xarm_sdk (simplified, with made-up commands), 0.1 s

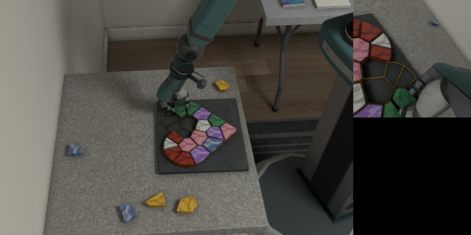R 531 -168 37, -37 2 -93, 91 -19 -36, 15, tips 14 25 124, 15 66 125, 7 45 63. Base. Camera 887 651 1063, -25 -59 -77, -92 39 0
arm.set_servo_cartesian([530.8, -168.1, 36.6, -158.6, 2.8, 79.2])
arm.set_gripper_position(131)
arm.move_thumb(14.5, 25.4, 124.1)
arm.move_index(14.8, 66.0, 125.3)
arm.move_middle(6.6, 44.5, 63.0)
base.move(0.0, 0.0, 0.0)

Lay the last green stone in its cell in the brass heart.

arm.set_servo_cartesian([531.8, -167.8, 36.3, -158.7, 2.9, 79.2])
arm.set_gripper_position(3)
arm.move_thumb(15.4, 31.1, 123.1)
arm.move_index(15.9, 60.7, 124.2)
arm.move_middle(6.6, 44.6, 63.0)
base.move(0.1, 0.0, 0.0)
